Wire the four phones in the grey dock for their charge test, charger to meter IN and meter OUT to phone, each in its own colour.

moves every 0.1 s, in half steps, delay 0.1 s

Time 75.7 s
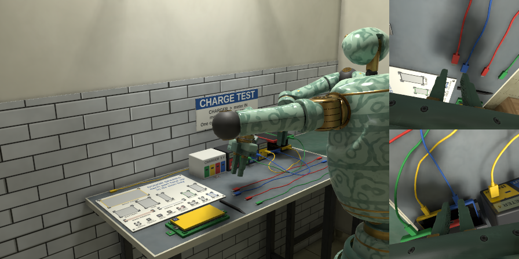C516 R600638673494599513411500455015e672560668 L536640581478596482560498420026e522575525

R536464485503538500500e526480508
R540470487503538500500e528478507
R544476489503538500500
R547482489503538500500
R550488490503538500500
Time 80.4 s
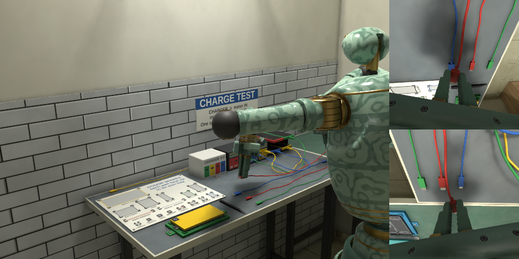C516 R650639652525596512425511566010e696555674 L542640576485595472544481412016e522574526

R542460443491480484500 L530456470478522491500
R532470456493484488500 L523468477484516495500
R520480470495488494500 L515480486490510497500
R497488492499486498500 L507492502496510498500
R477496513501482502500 L502500519500512500500
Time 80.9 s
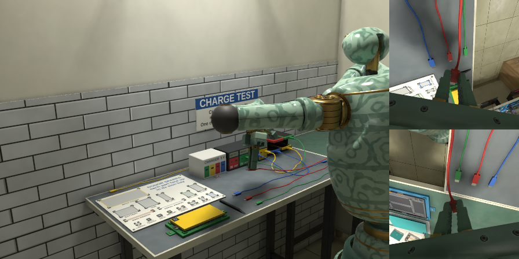C516 R660628637533594511416524549010e695549672 L549629568485590458525463411015e522570529

R456500528501474504500 L499504538507520502500
R441500538502468506500 L500506556510528503500
R436498541503464508500 L499506564511534502500
R434498543503462510500 L498506567513536500500
R435498540503462510500 L498504567513536500500
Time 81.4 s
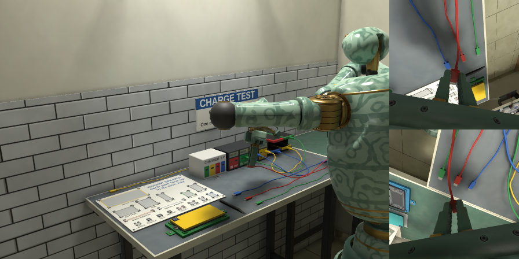C516 R650628644528594518407522530010e689545670 L550630578478591465509466406015e521570539

R435500540502462509500 L498504567513534500500
R436500541500462510500 L498506567513534497500
R434498543500462510500 L498506567512536496500
R435498540500462510500 L500506566512536496500
R435498540499462508500 L499506564512536496500
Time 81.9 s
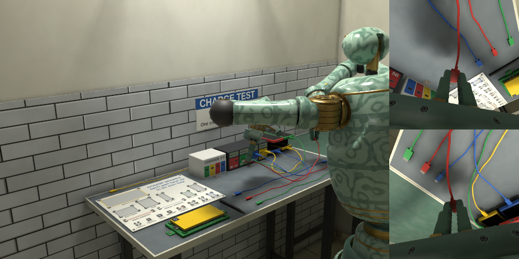C516 R631628657510596527401513492010e685544669 L549632598471595486474478406015e522570548

R436500541499462508500 L498506567512536496500
R436502541497464510500 L498506567512534496500
R436504541497464510500 L497508565511534494500e503518518
R438508540497462510500 L497510565511536494500
R444518538496464508500 L496518564510536493500
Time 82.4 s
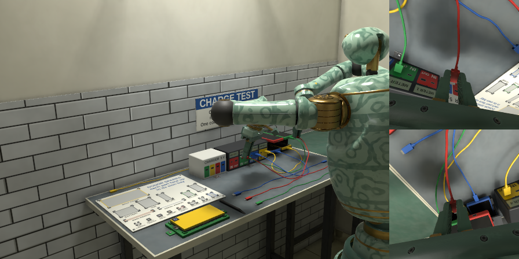C516 R615628667495596526408506461010e682548669 L549634614473596503447488416015e523572554

R453524534496468508500 L495522559510534493500
R473522521498482504500 L494530548510530493500
R490516507 L494532532508524494500
R498508501500500500500 L495524516505514496500
L496514505
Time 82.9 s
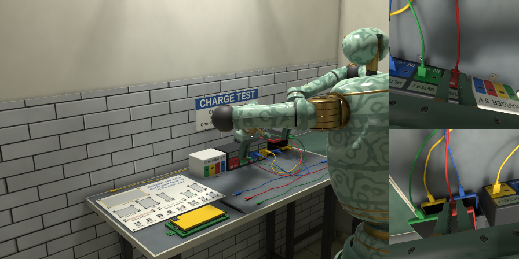C516 R603633676484596521421500439010e680555670 L548640630483597518423498436015e524577556

hold
hold
hold
R500506500
R498512501
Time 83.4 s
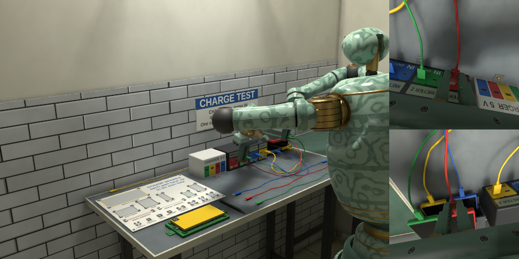C516 R603634676484597521421500439010e680555670 L547643631485597519421500439015e524578556

R497514502
R495510504 L502500499499500498500
R495504504 L501504502492500493500
R495500504 L499510506486500491500
R492500509 L498512507490500493500
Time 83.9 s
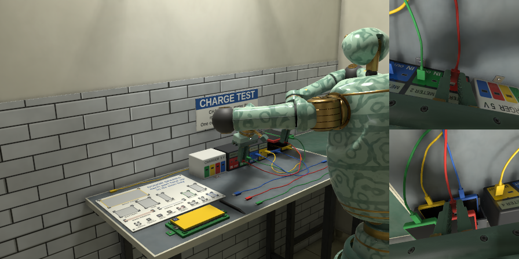C516 R602636677484597521421500439010e678557670 L547644631488598516421500439015e524578557

R490500513 L495512506
R489498516 L494506505
R486498521 L493500508
R485498519 L491500512
R490498513 L487500515
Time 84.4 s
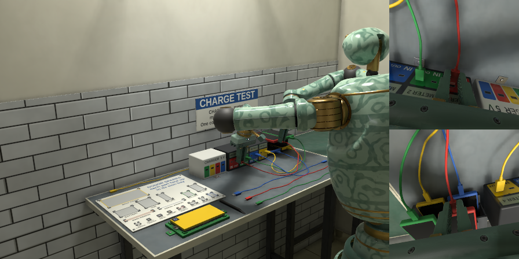C516 R601636679486597519421500439010e676559670 L546646633490599513421500439015e525579560

R495498506 L485500519
R498498501 L480500523
R500500500 L481500522
hold
hold
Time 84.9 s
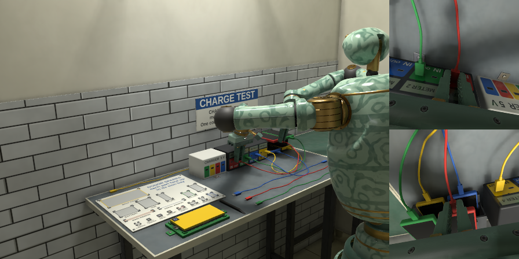C516 R601636679484597521421500439010e677558670 L544645635492599510421500439015e525579562

hold
R499500498500498500510 L495500506
R499498498500498500505 L500498500
L502498499
R502498499 L502498499501500502510
R505496496 L502498499500502500505
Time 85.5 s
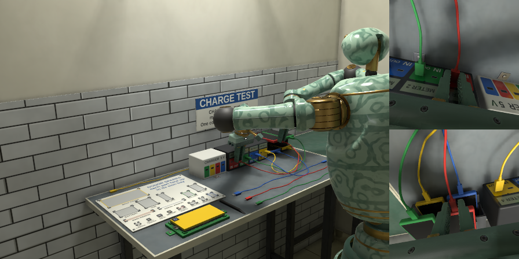C516 R600636679484597521421500438015e677558670 L544646635490599512421499439015e525579562

R505492494
R510482487
R513470477497502500500
R496462458496502498500 L503494498
R472464441494502495497 L504488495500498500500
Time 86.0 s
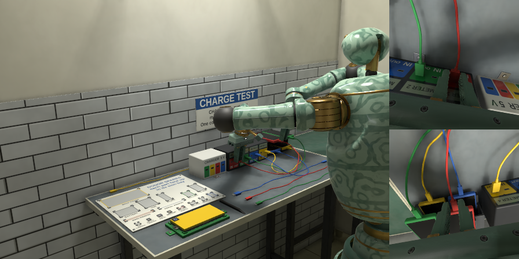C516 R602632676484597520421500439015e679555670 L544645635490599512420499440020e525579562

R446478433492502493500 L506476488501492502500
R433500438492502493503 L512464483501484502500
R437532450494502495500 L518458481501474502500
R451552465494502495500 L521462479501466502500
R472550483495500496495 L526468475501462502500
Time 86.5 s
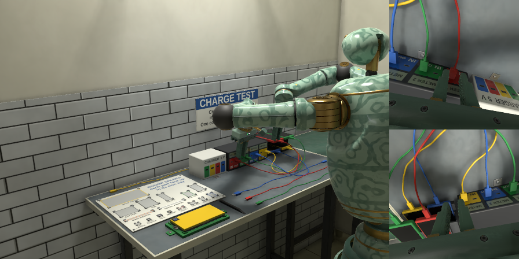C516 R589630661490598514420500441015e663555662 L547638632488599512428499431020e524576560

R489536496497500500500 L528474471501462502503
R498520501 L534478469501462502500
R501506502 L534484469501462502500
L536488468500462503500
L536492468500462503500
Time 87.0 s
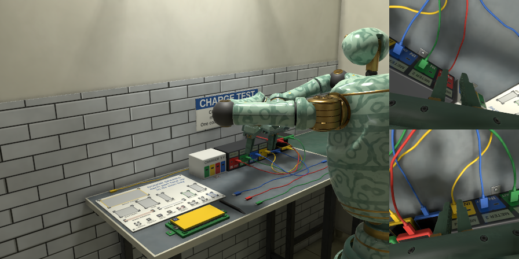C516 R585639659491599512419500441010e658562660 L555632624482598508457499410023e524573560

L536494468500462503500
L537496469500462503500
L537498469500462503500
L537500466500462503500
L537500466500462503500
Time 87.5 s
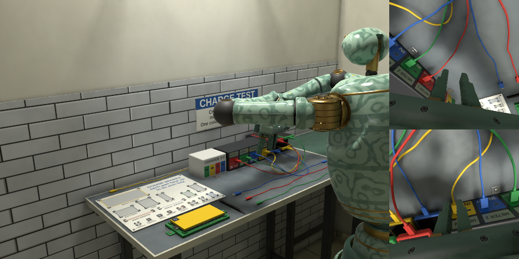C516 R585639659491599512419500441010e658562660 L564630616477597501492499400023e525573564

L537500469500462503503
L537500469500462503500
L539498468498462501500e509498521
L539498468498462501500e510498523
L536500468500464503500e513500523
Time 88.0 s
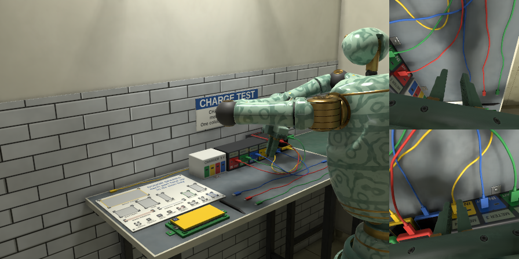C516 R585639659491599512419500441010e658562660 L574630607476597492527499404026e528575570

L536500468498464501500e511502522
L534498472498466501500
L527500477498474501500
L519500483498486501500
L510498490500494500500e505496506
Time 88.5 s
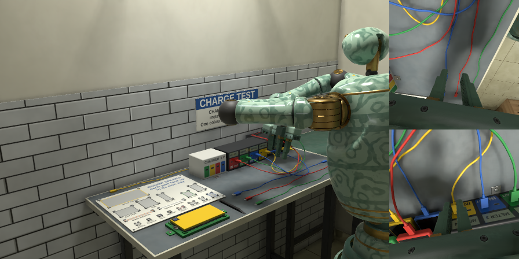C516 R585639659491599512419500441010e658562660 L582630599477596483555499417026e531576575

hold
L500500500
hold
hold
hold
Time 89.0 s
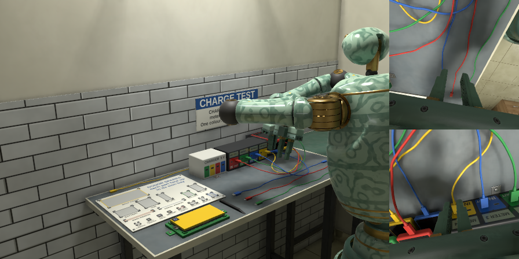C516 R585639659491599512419500441010e658562660 L583630598477596483558499418026e531576576

R502508499
R502520499
R500526500
R500526500
R502520499
R502512499
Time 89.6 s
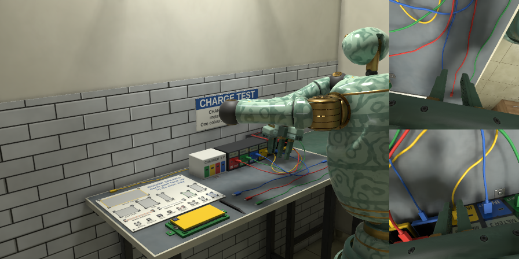C516 R585644659491599512419500441010e657565660 L583630598478596483558499418026e531576576

R500504500
hold
hold
R502500499500500500489
hold
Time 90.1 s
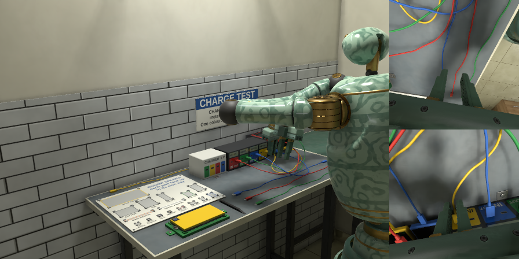C516 R585646659491599512419500441010e657566660 L583630598477596483558499418026e531576576

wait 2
R500498500
hold
R498498504500498500500
R496498508500496500500
R491498514
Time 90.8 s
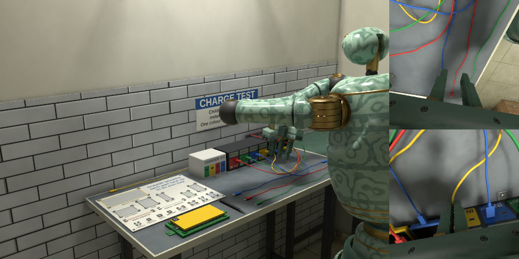C516 R585646659492599511420500440003e657566660 L583630598477596483558499418026e531576576

R486500518503498500500
R486500521
R484498522
hold
hold
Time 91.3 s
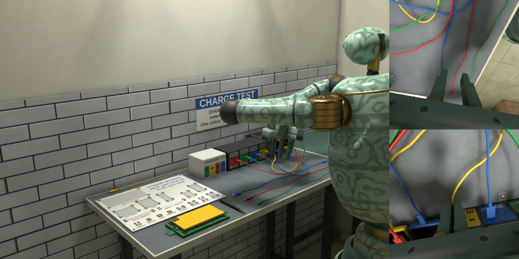C516 R585646660494599509421501439003e656567658 L584630597477596483558499418026e531576576

R493498510
R498498501505500506510
R500498500504500505507
hold
hold
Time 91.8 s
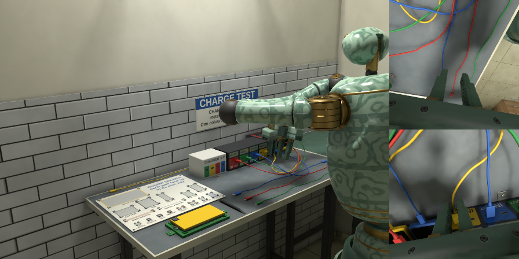C516 R584646660492599511420500439010e657566659 L583630598478596483558499418026e531576576

hold
R502498496
hold
R502496496
R502490499
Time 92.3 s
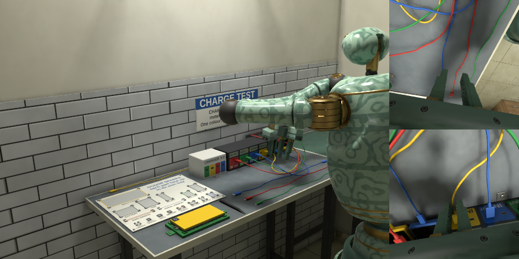C516 R585646659491599512421500439010e657566660 L583630598478596483558499418026e531576576

R500476500
R500464500
R502462499
R502468499
R502482499
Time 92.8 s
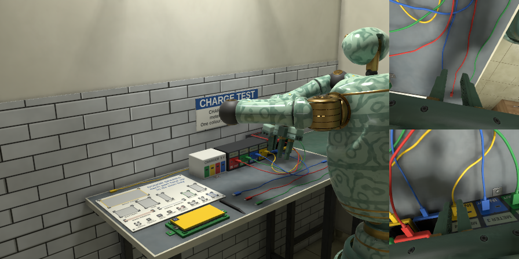C516 R585639659491599512421500439010e658562660 L583630598477596483558499418026e531576576

R502494499
hold
hold
R502484499500504500500
R507468500500512500500
R529456505501522502500e527474515
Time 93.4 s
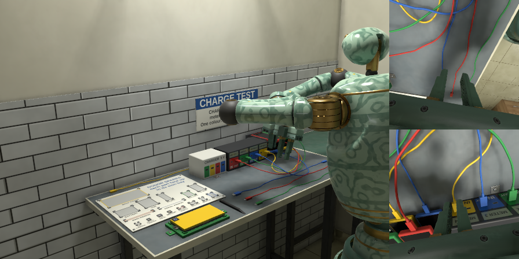C516 R585637659492599512420500439010e658560660 L583630598478596483558499418026e531576576

R555456516503530500503
R576468527503534500500
R588484533501536502500
R593494537501536502500
R595498538503538500500 L502498503
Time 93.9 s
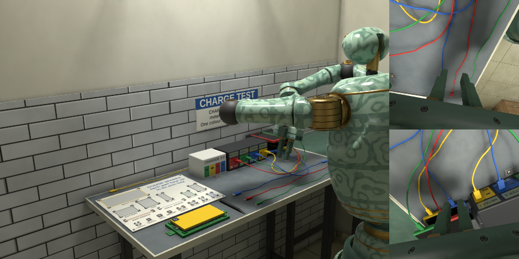C516 R598627663494599515408500461013e672552666 L583630598478596483558499418026e531576576

R596500537504538499500 L503498520
R595500536502536499503 L506498544
R595502538502536499500 L509498574502500499500
R595500538502538499500 L512500594
R593500537503538498500 L509500581502500499500
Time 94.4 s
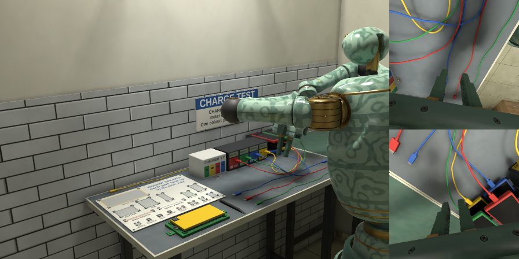C516 R623627673498598519400499494016e694549672 L584630605478596482558499418026e534575581

R593500537503536498500 L508498557
R592498535503536498500 L505498529
R594500534502536499503
R593498537504536499500
R593500537503536498500 L499500498502500499500
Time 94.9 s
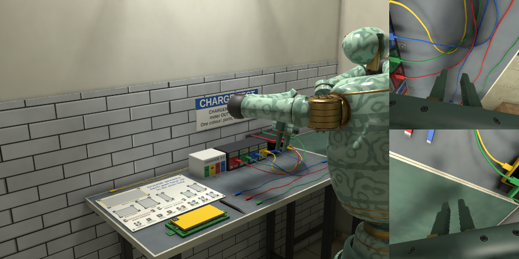C516 R651627683506598520405500531019e716549672 L587630621478596483558498418026e539573588

R592498538503536498500
R592500535503538498500
R591498536503536498500e569528482 L502498499
R592500535502536496503
R591502536502536496500
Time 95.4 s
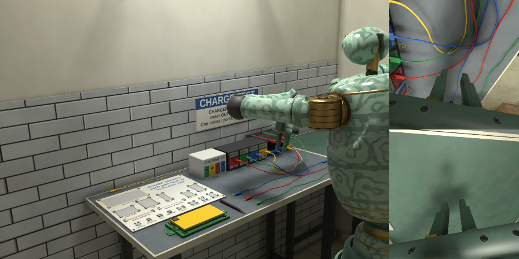C516 R674627692513597520419499559019e736552667 L586630620479596484558499418026e539574588

R583502533503534498500e550526480
R558508524502524499500e536524488
R533512513500514497500e514516492
R514506505
hold
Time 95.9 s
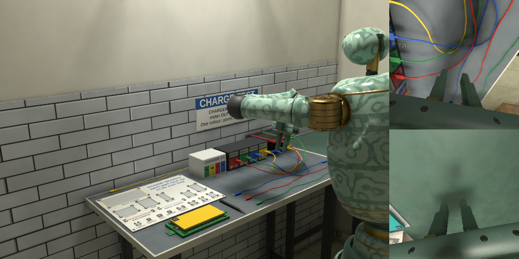C516 R694629700520597515439500579022e747558662 L587630621479596484558499418026e539573588

R500500500
hold
hold
B499505500
B497514500
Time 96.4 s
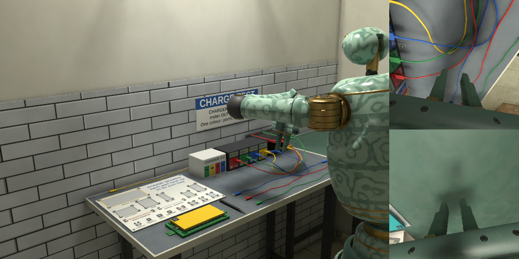C516 R695630700521597516440500580022e747559662 L586630620479596484558499418026e539574588

R498496497 B494524500
B491532501
B490540501
B488547500
B487552500
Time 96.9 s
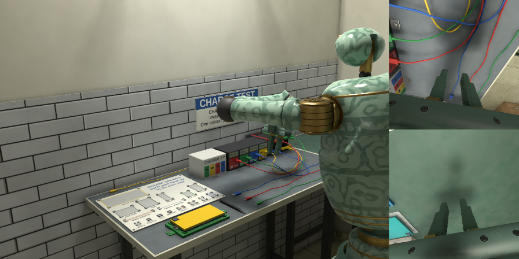C516 R683629689521597516439500580022e737559653 L574630609479596483558499418026e529573578

B486555501
B486555501
B486555501
B486554500
B487549500
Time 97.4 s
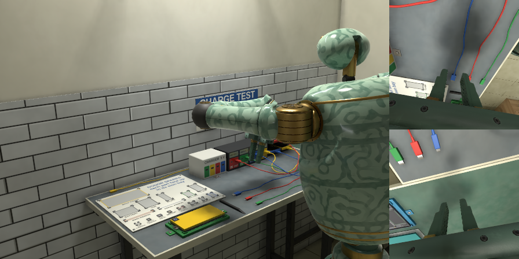C516 R660629667521597516439500579022e715559632 L552630587479596483558499419026e507574557

B489543501
B491536501
B493528500
B495519500
B498510500
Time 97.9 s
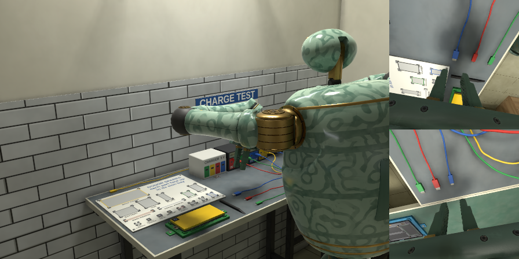C516 R645629653521596516439500579022e698559616 L537630573479596484558499419026e490574541

hold
hold
hold
hold
hold
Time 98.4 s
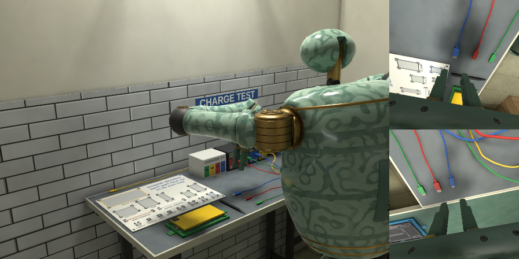C516 R644629652521597516439500579022e696559615 L536630572479596483558499419026e488574539

hold
R502512499 L500512500
R502528499 L500530500
R502554499 L502554499
R502576499 L503574500500498500500
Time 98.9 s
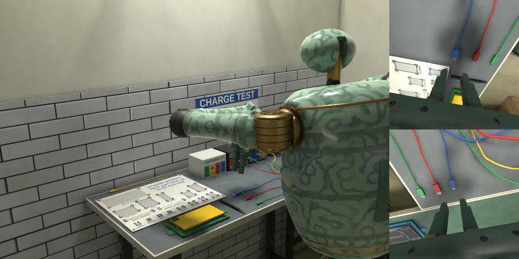C516 R644632652521596516439500579022e696560615 L536633572479596483558499419026e489575539

R503584500501502502500 L500584500
R500578500 L500580500
R500556497 L502558499
R502534499 L502536499
R502518499 L500518500503500500500
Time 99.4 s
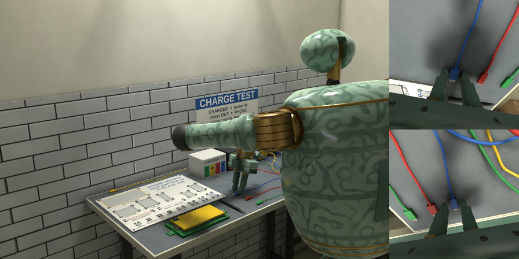C516 R644653652521597516440500580022e693568618 L536654572479596483559498419026e490587539

R500508500 L500508500
hold
hold
R500504500500500500477 L500504500500500500474
hold
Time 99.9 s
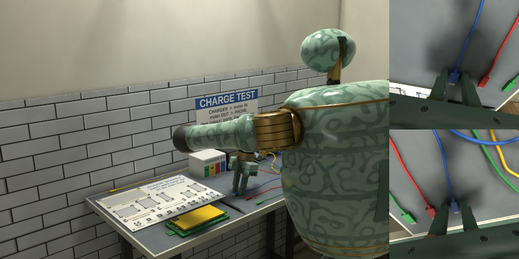C516 R644654652521597516440500580023e692569618 L536655572479596484559499419025e491589538

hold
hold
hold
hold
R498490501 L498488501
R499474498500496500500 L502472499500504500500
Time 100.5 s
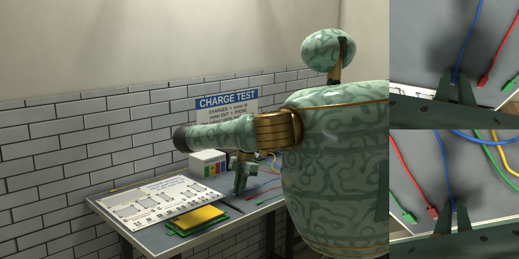C516 R644654652521596516440500580010e692569618 L536655572479596484559499419015e491589538

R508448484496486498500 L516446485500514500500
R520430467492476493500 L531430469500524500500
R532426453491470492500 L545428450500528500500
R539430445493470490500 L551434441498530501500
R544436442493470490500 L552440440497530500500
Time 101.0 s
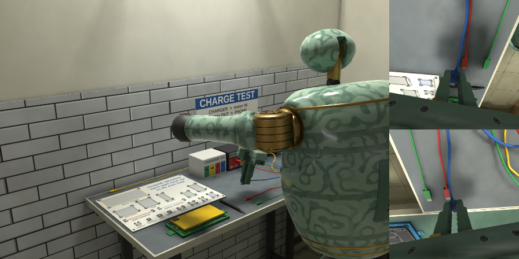C516 R649639645521596516426505567010e700564613 L543640564477597489543500410015e490580540

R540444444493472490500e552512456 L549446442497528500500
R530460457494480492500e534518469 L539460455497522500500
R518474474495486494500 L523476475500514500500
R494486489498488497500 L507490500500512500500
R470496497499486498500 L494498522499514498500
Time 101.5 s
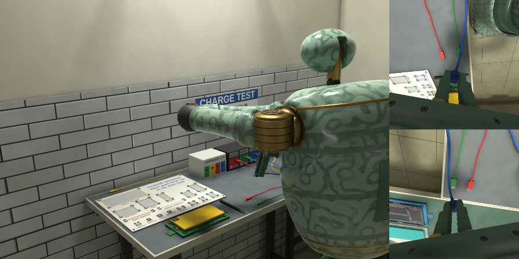C516 R656628634524596516415513551010e711566603 L553629553475597493524500403015e495572546

R439500506501480502500 L484504548499524498500
R414498510502470503500 L475506567500532500500e496484495
R403498511501466504500 L474506575501536502500e499484498
R400498511502464506500 L474506578501538502500e500484500
R397498510502462506500 L475506579502540499500
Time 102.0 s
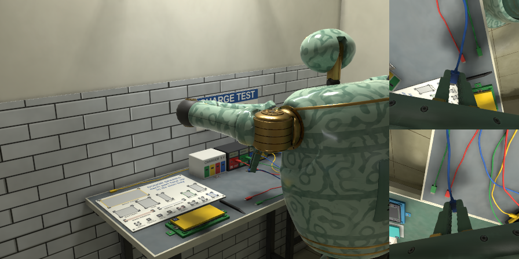C516 R636627636518596522405512529010e698560613 L548630569474597499498498400015e494568546

R396498512499462506500 L475506579502540499500
R396500512499464506500 L474506578503538500500
R398500512500464507500 L474506578503538500500
R397498510500462507500 L475504579502540499500
R396498512499462506500 L475506579500540500500
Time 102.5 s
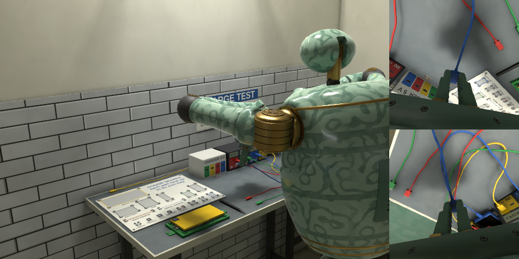C516 R609628640506596526400507495010e678557623 L541633591476597508462499407015e495565546

R396498512499464506500 L474508578501538502500
R397498513499464506500 L475510577503538500500e510514510
R397502513499462506500 L475514577502538499500
R400512514499462506500 L475522572502538499500
R409532516499464506500e433522501 L478532560503534500500
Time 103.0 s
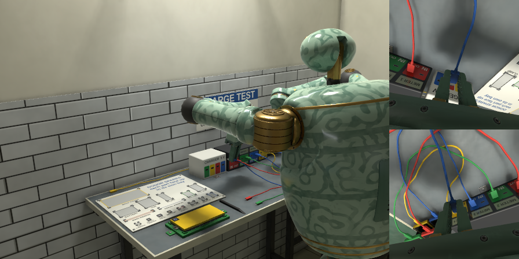C516 R581628644493597525408504462010e657558627 L535636612481597516432499427015e498567549

R421548518499464506500 L483536543503528500500
R448552514499470506500 L490528523500518500500
R474546512501480504500 L496516508500506500500
R490532507500490503500
R497516502
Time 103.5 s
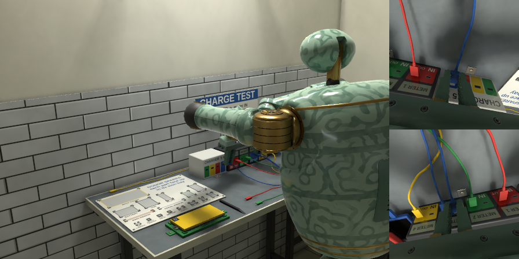C516 R566640648484597521421500439010e644566627 L531643620484597519420499439015e500572551

hold
hold
hold
R500506500 L500508500
R497514502 L498516501
R497516502 L498516501
